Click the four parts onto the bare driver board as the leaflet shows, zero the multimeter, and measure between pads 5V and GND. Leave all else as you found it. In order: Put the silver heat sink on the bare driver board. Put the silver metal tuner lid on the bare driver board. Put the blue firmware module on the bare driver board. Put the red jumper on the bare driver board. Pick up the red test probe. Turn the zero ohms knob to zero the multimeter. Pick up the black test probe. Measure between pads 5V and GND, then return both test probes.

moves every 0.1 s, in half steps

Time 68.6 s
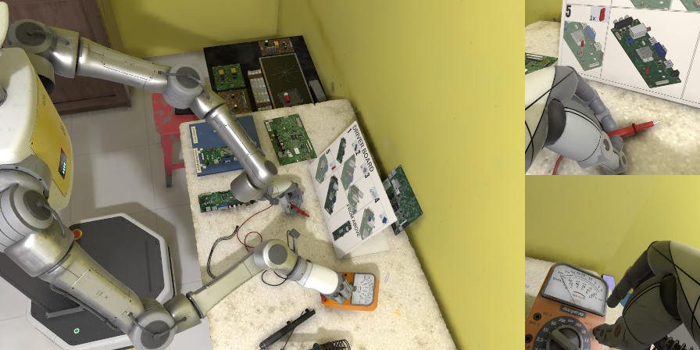C557 R561797349547588491578454458012t515530635i516571635m507547580r489543571e441769319 L536822425541586470441500419000t518458622i519436624m507453580r489457571e450732473

Lt501490495i502511494
Lt501489496i502511495m500500496r500500497
Lt501489496m500500497r500500497
Lt501489496m500500497r500500497
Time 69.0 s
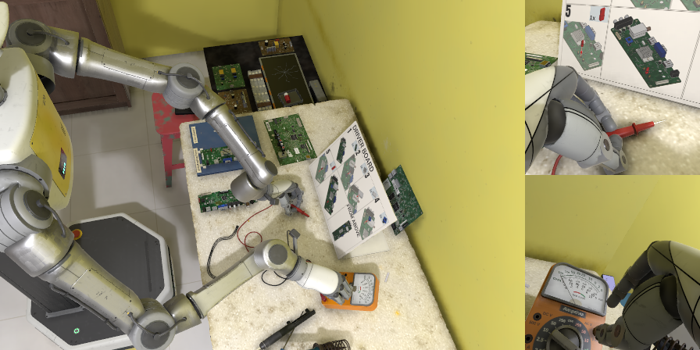C557 R561797349547588491578454458012t515530635i516571635m507547580r489543571e441769319 L536822425541586470441500419000t518457622i519437623m507453575r489457567e450732473

Lt501490496m500500497r500500497
Lt501490495m500500497r500499497
Lt501489495m500500497r500499497
L498492500t501489496m500500497r500499497
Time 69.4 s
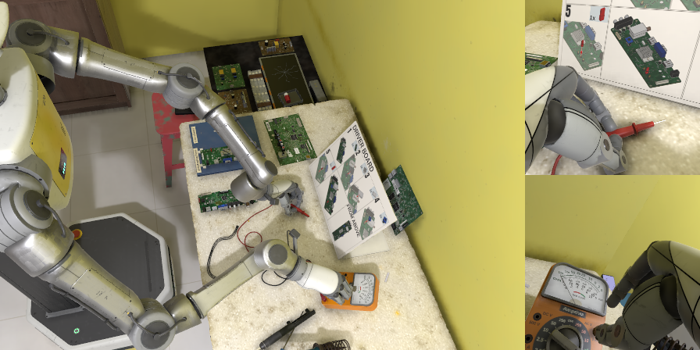C557 R561797349547588491578454458012t515530635i516571635m507547580r489543571e441769319 L536822425541586470441500419000t518457622i519437623m507453571r489456563e450732473

L498484498500502502500t501490496m500500497r500499498
L496474494502508502500t501490496m500499497r500499498
L494464490506516504500t501489496r500499499
L493460482510522506500t501489496m500499499r500499499
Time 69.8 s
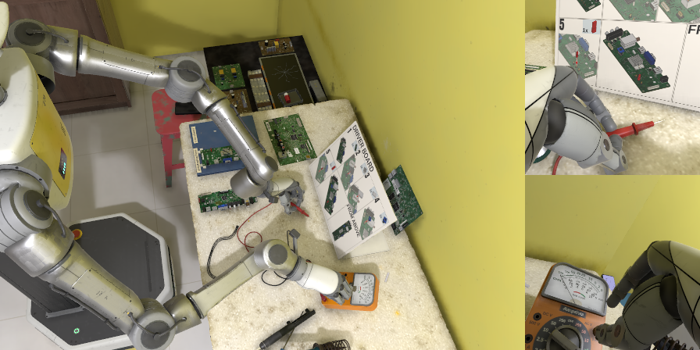C557 R561797349547588491578454458012t515530635i516571635m507547580r489543571e441769319 L536816423536588470434501425000t518457622i519437623m507452568r489454560e451728475

L493460472510528508500t501489496
L490472466510532510500t501490495
L490482462512532509500t501490495
L488492459512532507500t501490496
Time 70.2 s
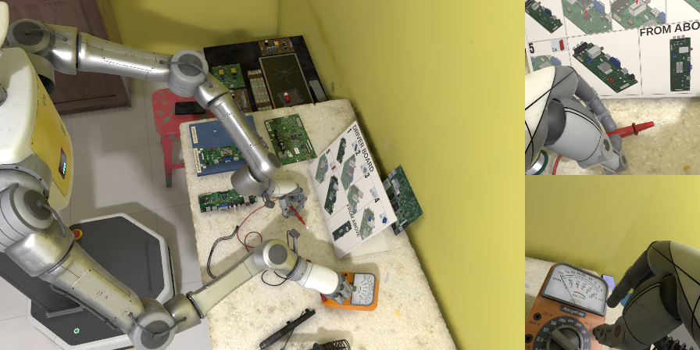C557 R561797349547588491578454458012t515530635i516571635m507547580r489543571e441769319 L534811415524593471418503442000t518457622i519437623m507452568r489454560e454722475

L488496459510532508500t501489496
L488500459510532510500t501489496
L488500459510530508500t501489496
L488500463508524506500t501489496
